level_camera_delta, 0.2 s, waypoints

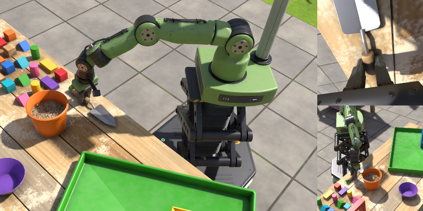R -209 1143 1076, -12 99 12, -69 0 -72, 24. Camera 1165, 6 73 68, 100 -9 0

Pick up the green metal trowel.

R506489492501513499476
